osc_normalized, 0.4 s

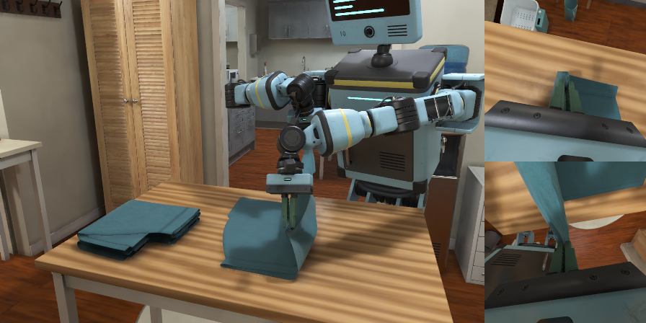R 288 -158 250, -38 -4 -92, 34 -94 -10, 2. L 682 13 141, 37 24 -90, 34 -93 -11, 5. Base. Camera 1427 471 551, -75 -61 -28, -63 78 -1

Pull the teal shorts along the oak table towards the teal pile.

[0.000, 0.000, 0.000, 0.000, 0.000, 0.000, 0.97, 0.000, 0.000, 0.000, 0.000, 0.000, 0.000, 0.95, 0.000, 0.000, 0.000]
